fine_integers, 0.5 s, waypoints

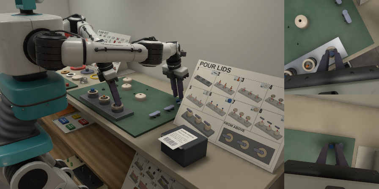R 670 -198 49, 25 0 -97, -1 -100 -1, 26. L 363 -100 75, 23 -9 -97, -35 -94 0, 18. Base. Camera -211 -927 528, 61 70 -39, 75 -66 -1
67049,-19763,4865,-31127,218,-3898,2576,36260,-9955,7540,30221,-5421,3828,1835,0,0,0

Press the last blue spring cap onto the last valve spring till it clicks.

67264,-19826,2751,-31120,76,-3882,2576,36221,-9922,7350,30209,-5431,3702,885,9,-4,-1
